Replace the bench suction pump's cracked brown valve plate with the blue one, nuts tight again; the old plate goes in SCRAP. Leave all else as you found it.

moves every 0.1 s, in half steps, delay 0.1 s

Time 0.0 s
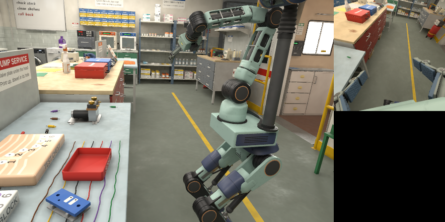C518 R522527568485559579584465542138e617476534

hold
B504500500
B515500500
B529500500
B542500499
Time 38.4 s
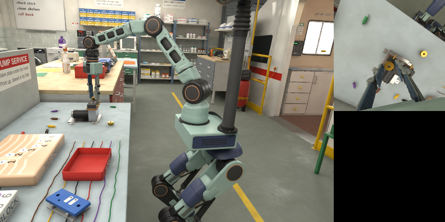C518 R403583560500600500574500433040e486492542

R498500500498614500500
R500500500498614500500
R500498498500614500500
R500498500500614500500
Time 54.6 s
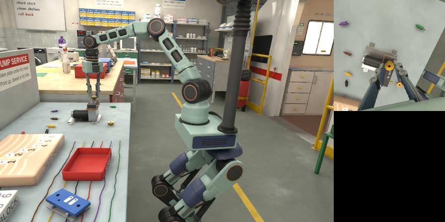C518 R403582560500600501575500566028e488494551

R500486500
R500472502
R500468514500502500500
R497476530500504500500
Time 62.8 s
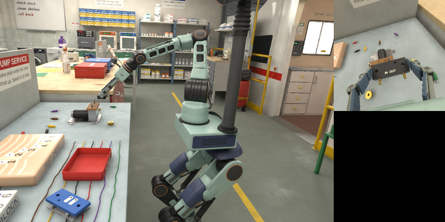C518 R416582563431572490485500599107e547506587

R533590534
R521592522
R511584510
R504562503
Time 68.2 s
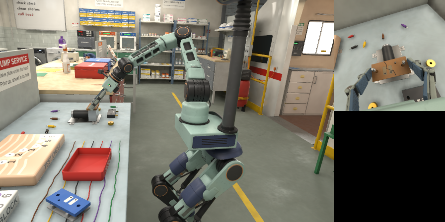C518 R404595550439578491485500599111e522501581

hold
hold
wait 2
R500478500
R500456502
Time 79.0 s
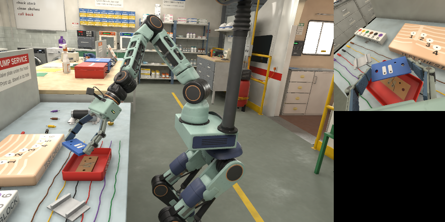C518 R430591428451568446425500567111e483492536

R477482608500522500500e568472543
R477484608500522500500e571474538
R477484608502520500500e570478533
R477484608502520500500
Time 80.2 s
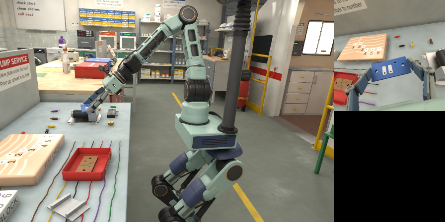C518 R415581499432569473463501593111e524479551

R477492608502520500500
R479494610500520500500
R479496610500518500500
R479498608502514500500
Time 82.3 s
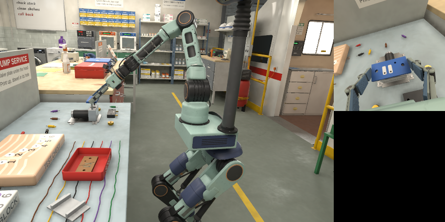C518 R404586551428569490486500599111e524483560

R500512500
R500512500
R500512500
R502512500
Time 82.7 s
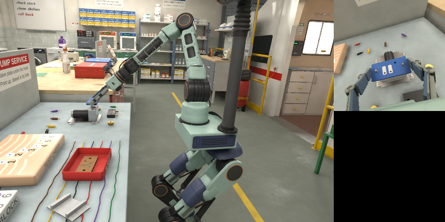C518 R404589551428569490486500599111e524486564

R500510500
R500512500
R500512500
R502512500
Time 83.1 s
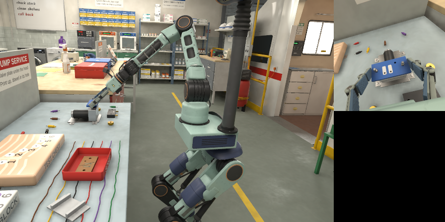C518 R404591551428568490486500599111e523489568

R502512500
R500512500
R500510500
R500510500
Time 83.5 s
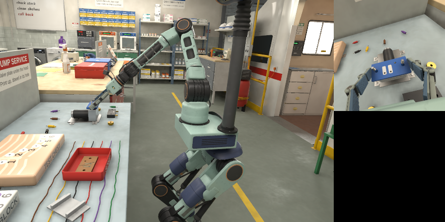C518 R404594551428568490486500599111e523492572

R502510500
R502512500
R500510500
R500500500
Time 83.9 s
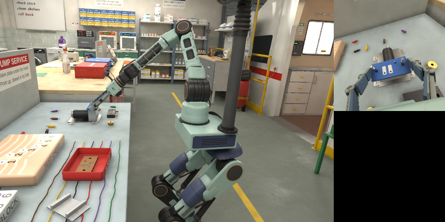C518 R404595551428568489486500599111e523494574

hold
hold
hold
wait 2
R500500500500500500515
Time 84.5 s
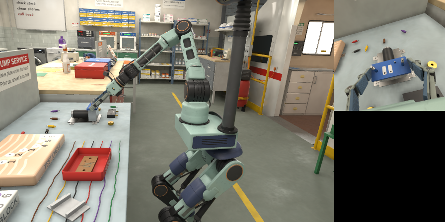C518 R404595551428568490486500599111e523494574

hold
hold
hold
hold
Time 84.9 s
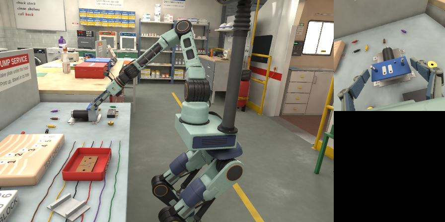C518 R404595551428568489486500599126e523494574

hold
R500486500
R502468500
R507456505
R516452515500500498497
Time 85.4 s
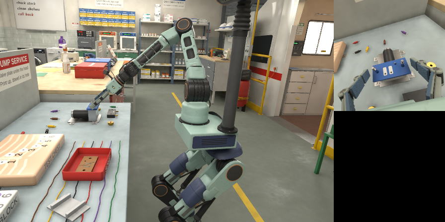C518 R404593551428568490486500599126e523490570

R528470531501500496500
R540494543501498496500
R550522554501498496500
R556540557501500496500
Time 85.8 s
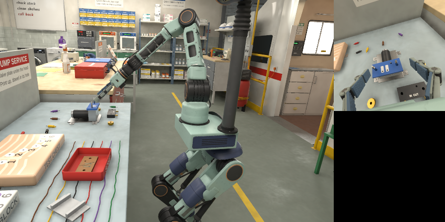C518 R409586555429570490486500599123e527481557

R550552553501500496500
R545556548501500496500
R533550534501500496500
R521540522
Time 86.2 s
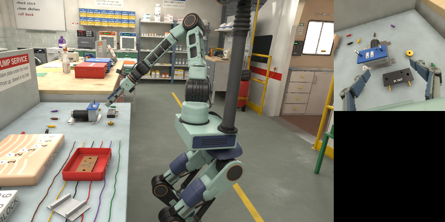C518 R421596568431572489485500599123e533486566

R509522507
R504508503
R500500500
hold
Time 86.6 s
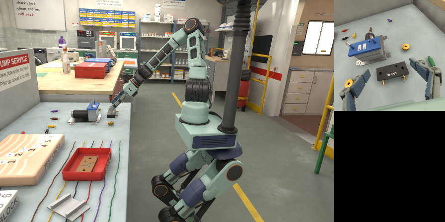C518 R424602571432572489485500599123e535490572

R500504502
R498520502
R498538502
R500540500
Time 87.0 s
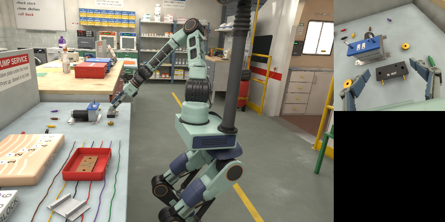C518 R424603571432573490485500599123e535492574

R500530500
R500516500
hold
hold
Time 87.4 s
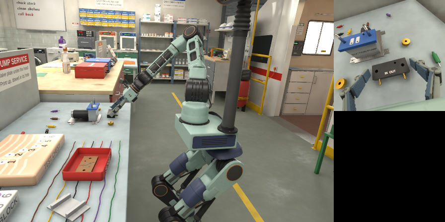C518 R424610571432572489485500599123e536499581

R500498500500500500477
hold
R500500500
hold
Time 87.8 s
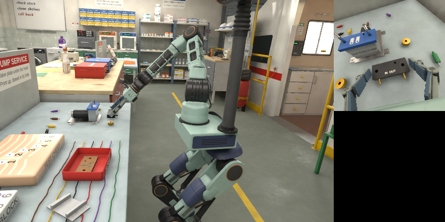C518 R424610571432572489485500599114e536499581

hold
hold
R500502500500500500492
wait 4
R500494500
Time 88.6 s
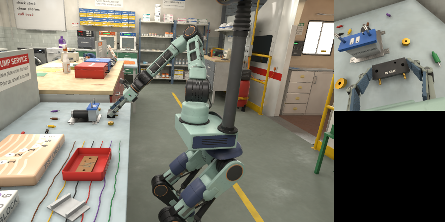C518 R424610571432572489485500599107e536499581

R498480500
R495446495
R492416489
R481402477
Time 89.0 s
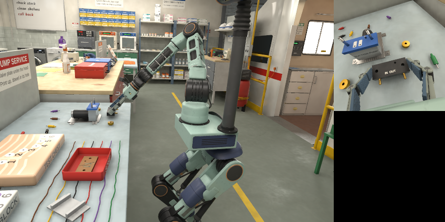C518 R423604571432572489485500599107e535493575

R467402464
R451410450e472450394
R445426439e472468419
R439450436500502500500e470484447
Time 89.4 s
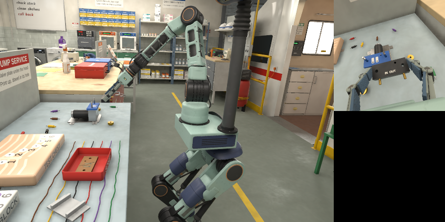C518 R417584564432573490485500599107e529477549

R441476438e468496475
R458504457e473506504
R479522478e482512523
R493520495e490510523
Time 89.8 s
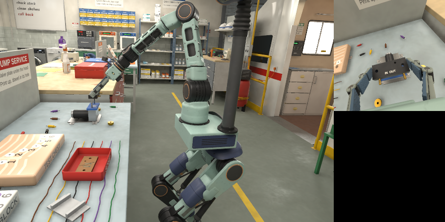C518 R406577552432573491486500599107e522475542

Re496504510
R502500500
hold
hold
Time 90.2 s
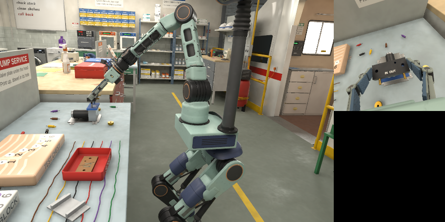C518 R405581550432573490486500599107e521477545

R500502502
R497504504500498500500
R497506504
R500510502
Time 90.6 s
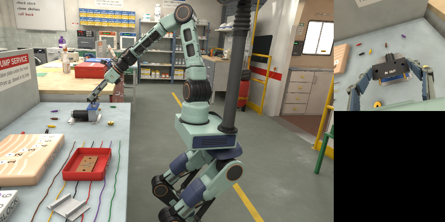C518 R404581551432573490485500599107e521477545

R500510500
R500510500
R500510500
R500512500
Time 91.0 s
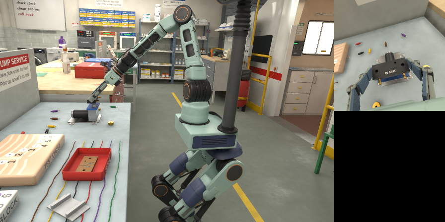C518 R404584551432573490485500599107e520478548

R500512500
R500510500
R502510500
R502516500
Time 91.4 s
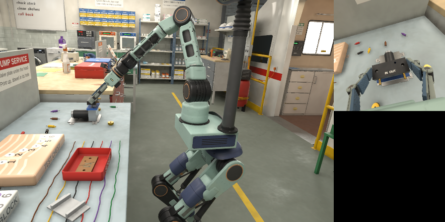C518 R404585551432572490485500599107e519479551

R500500500
hold
hold
hold
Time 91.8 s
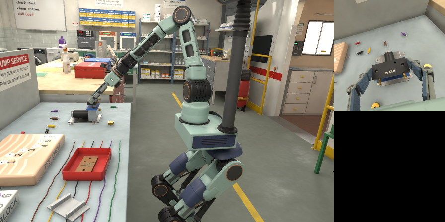C518 R404586551432573490485500599107e519479550

hold
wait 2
R503500496
R501500494
R498500498
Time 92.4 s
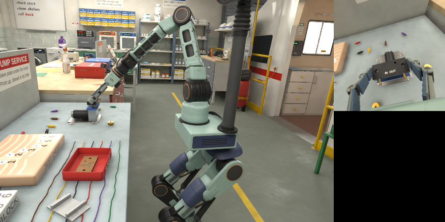C518 R404586551432573490485500599107e519479550

R496500499
R497500504
R497500506
R499500508
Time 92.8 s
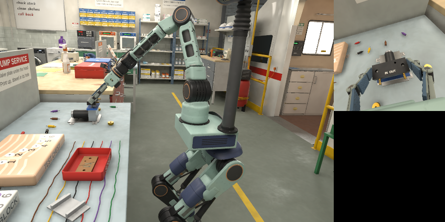C518 R404586551432573490485500599107e519479550

R501500506
R503500505
R504500503
R502500498
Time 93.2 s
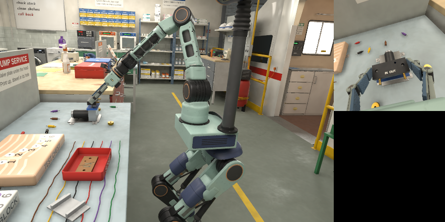C518 R404586551432573489485500599107e519479551

R503500496
R501500496500500500500
R501500496
R500500500
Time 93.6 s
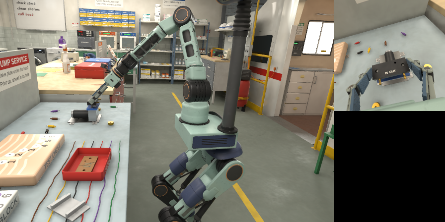C518 R404586551432573490485500599107e520479550

R500502502
R499508504
R500510502
R500510500
R500510500
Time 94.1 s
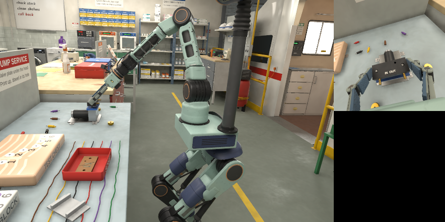C518 R404587551432573490485500599107e519480552

R500510502
R500510502
R500510500
R500512500
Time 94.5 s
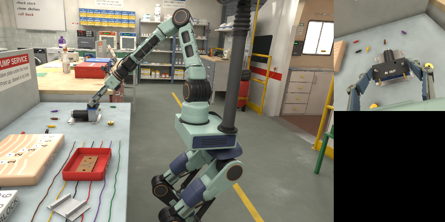C518 R404590551432573490485500599107e518482555

R500508500
R500500500
hold
hold
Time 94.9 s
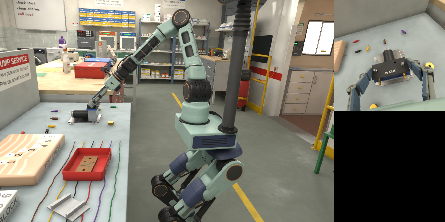C518 R404590551432572490485500599107e518482556

hold
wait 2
R500500500500500500517
hold
hold
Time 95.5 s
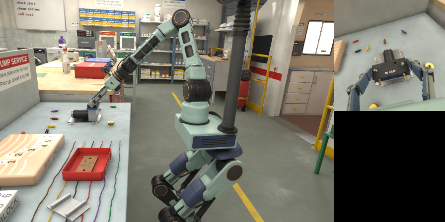C518 R404590551432572490485500599111e518482556

hold
hold
hold
R500486500
R502470498500498498500
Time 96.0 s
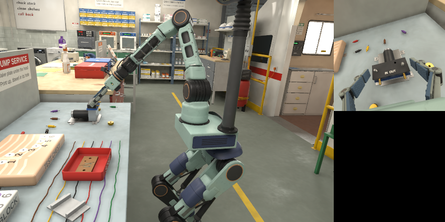C518 R404590551432573490485500599124e518482556

R516454486507492493500
R535448473517484484460
R553454458526472474460
R564466455532464465460
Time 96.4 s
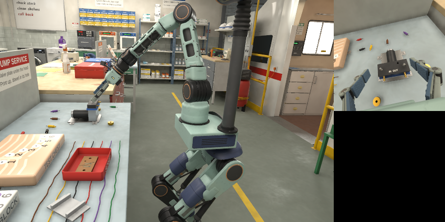C518 R408582548437577490479495598122e520475538

R549484473525472472460
R526500488513484484460
R515508492506490489465
R514506490506492491500
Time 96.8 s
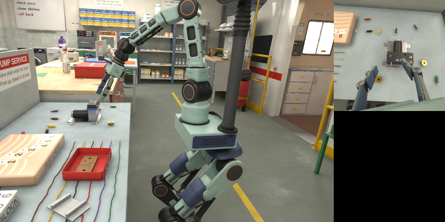C518 R418577542454588493458485589071e523472525

R514506490506490491500
R514504490506490491500
R514504490506490491500
R514502490505490493500
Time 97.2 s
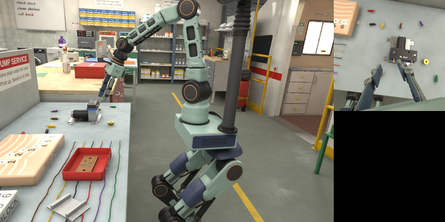C518 R421578540460592494451484586050e522472523

R513504492505492493500
R513504492506492491500
R514506488506488491500
R521520485508480485500e475504464
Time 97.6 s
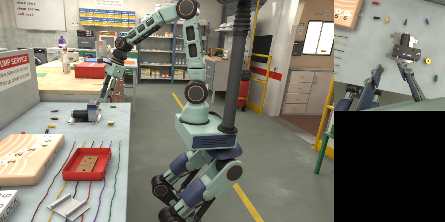C518 R424579538466594495444484581050e521472518

R527534484512474478500e459508455
R530544476515466472500e448514447
R525558480513462468500e430524444
R520572489511462467500e408538441
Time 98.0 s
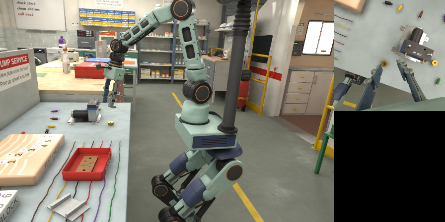C518 R429585534481598496428488568050e514473510

R513568492508470473500e418538444
R507548495502484486500e447530461
R502526498501494496500e475516480
R500510500e493506493
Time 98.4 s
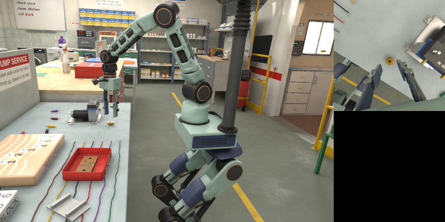C518 R432598532500600500414500551050e498481499

hold
hold
R496520499e483510489
R494540501e469522479
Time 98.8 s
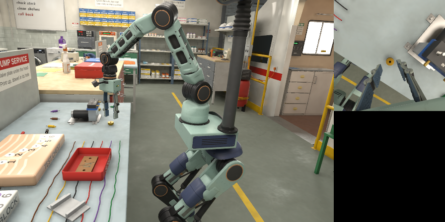C518 R432600532500600500414500550050e497481498

R496542501e470520483
R500530502e481512493
R500516500
hold
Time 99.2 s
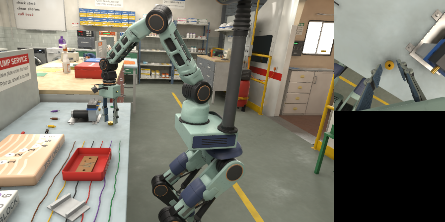C518 R432608532500600500414500550050e491485495

hold
R500498500500500500474
hold
hold
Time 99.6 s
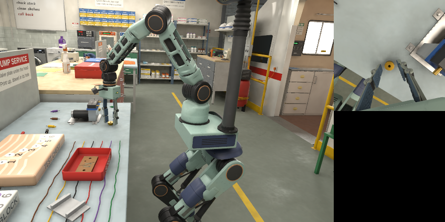C518 R432608532500600500414500550048e491486495

hold
hold
hold
hold
R500500500500500500495
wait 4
R500494500
R500482500500498500500
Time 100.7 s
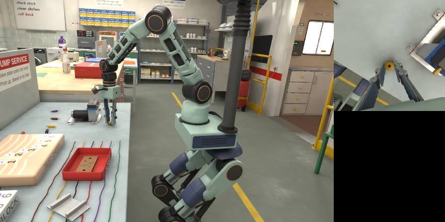C518 R432608532500600500414500550028e491486495

R498452502500488500500e522492489
R493422505500474500500e528492478
R481406507500456500500e520494479
R468402513500440500500e504500486
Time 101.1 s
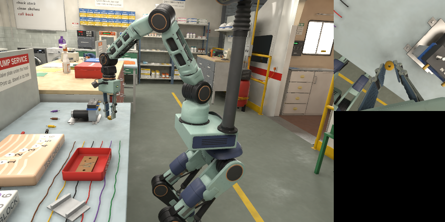C518 R431598533500600500409500542028e495484493

R450410522500432498500e483508507
R434426530500432498500e459520518
R421450540500434498500e434534522
R415474539500440500500e426542531
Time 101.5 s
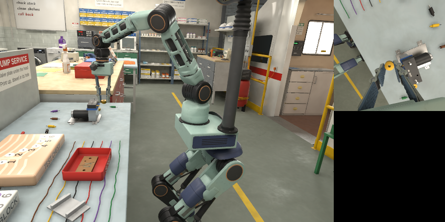C518 R422580536500600500400500501028e492485493

R428502533500458500500
R454520523500480502500
R476518510500492502500
R493508503
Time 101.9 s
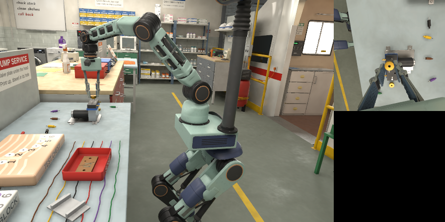C518 R406577544501600500407501464028e479494499

hold
R500500500
hold
R499500496
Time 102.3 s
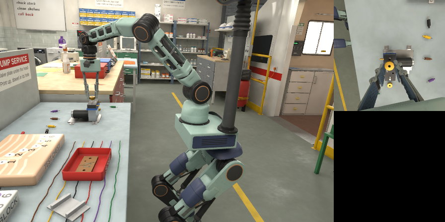C518 R405578545500600500407500463028e478494500

R500500490
R500500488
R500502490
R500504490
